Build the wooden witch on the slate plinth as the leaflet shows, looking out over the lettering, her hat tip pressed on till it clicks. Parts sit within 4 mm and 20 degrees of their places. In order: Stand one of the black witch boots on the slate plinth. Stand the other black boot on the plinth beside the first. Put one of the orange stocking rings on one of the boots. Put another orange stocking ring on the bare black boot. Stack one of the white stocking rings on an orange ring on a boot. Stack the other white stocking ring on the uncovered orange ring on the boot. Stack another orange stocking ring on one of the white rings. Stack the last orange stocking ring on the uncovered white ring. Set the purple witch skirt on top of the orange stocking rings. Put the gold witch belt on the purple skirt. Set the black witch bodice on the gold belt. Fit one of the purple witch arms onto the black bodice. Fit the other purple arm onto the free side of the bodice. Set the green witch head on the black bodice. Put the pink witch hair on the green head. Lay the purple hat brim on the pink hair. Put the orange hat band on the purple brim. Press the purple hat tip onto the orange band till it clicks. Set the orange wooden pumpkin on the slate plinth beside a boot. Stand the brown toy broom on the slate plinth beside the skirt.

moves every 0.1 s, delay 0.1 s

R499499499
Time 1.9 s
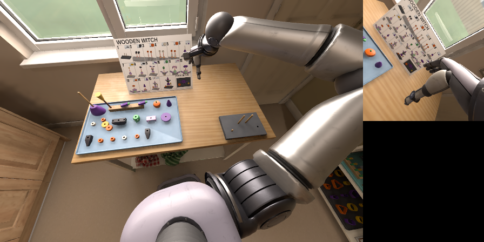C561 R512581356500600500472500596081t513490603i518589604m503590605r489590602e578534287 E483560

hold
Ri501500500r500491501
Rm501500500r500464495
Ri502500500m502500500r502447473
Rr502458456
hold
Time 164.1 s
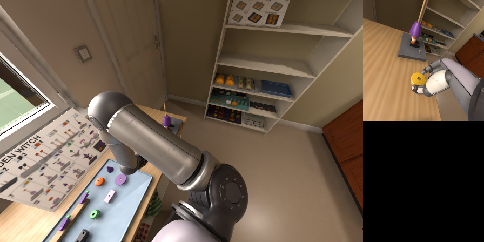C549 R464658330478591534584500554021t513516604i513561605m505537556r492535550e468547299 E452549

E634500
E630500
E612500
E581500
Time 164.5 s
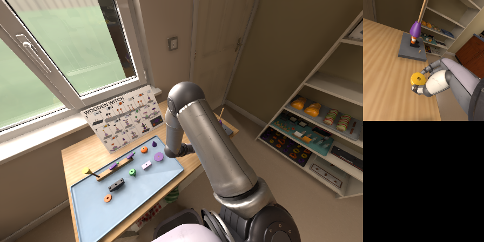C549 R522658333500591541600500501021t513516604i513561605m505537556r492535550e510547304 E484549

hold
hold
hold
hold
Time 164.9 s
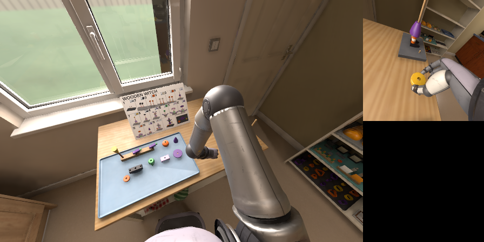C549 R538658328506591540599500485021t513516604i513561605m505537556r492535550e522547301 E493549

hold
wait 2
R506491502500499500500
R514482505500498500500
R525471510500496500500
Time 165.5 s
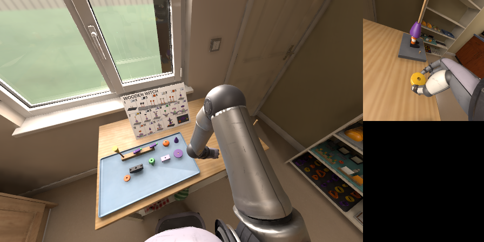C549 R541656328506591540599500486021t513516604i513561605m505537556r492535550e524545300 E493549

R533462513500495500500
R539457515500494500500
R542454516500494500500
R544454517501494500500
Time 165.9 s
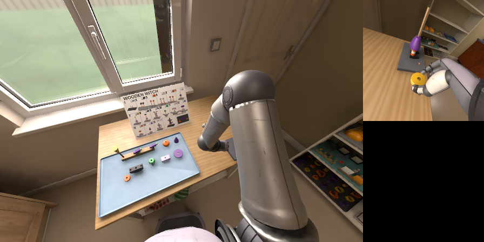C549 R553643333503591540600500493021t513516604i513561605m505537556r492535550e533534295 E493549

R545454517501493500500
R546455517500493500500
R546456516500493500500
R547457517500493500500e524479473
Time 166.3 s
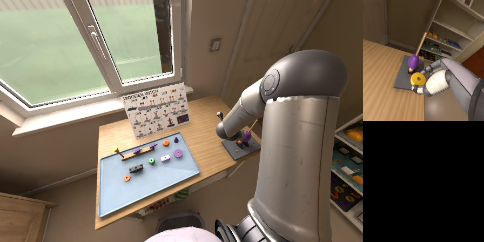C549 R568628339499591541600501501021t513516604i513561605m505537556r492535550e543523285 E493549

R547458517501493499500
R548459517501492499500
R547462517500493499500
R544469516500493500500
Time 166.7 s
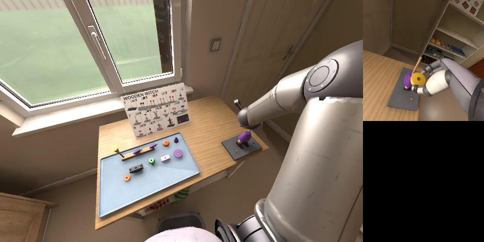C549 R584615345496591541600500509021t513516604i513561605m505537556r492535550e551519277 E493549

R537478514500494500500
R525492509
R513503505
R505507501
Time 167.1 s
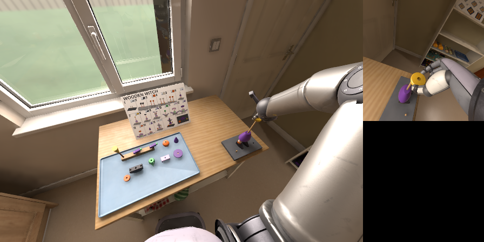C549 R594611349493591540599501514021t513516604i513561605m505537556r492535550e558519275 E493549

hold
hold
hold
hold
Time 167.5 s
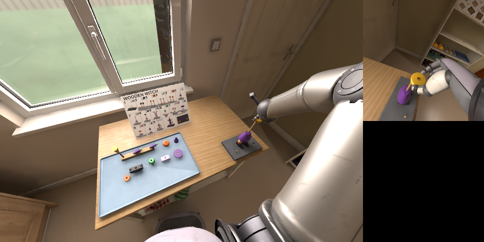C549 R595612349494591540599501514021t513516604i513561605m505537556r492535550e558520276 E493549

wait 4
R502493497501500499500
R505488495
R507490493502500499500
R507497493502500499500
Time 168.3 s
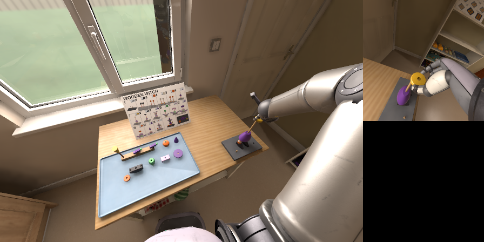C549 R596610348494591541599500514021t513516604i513561605m505537556r492535550e558519274 E493549

R505504495
R502508497
R500507499
hold
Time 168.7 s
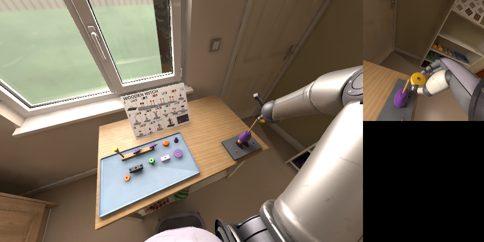C549 R598611347495590542599499514021t513516604i513561605m505537556r492535550e559520275 E493549

hold
hold
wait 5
R497500507
R496502514
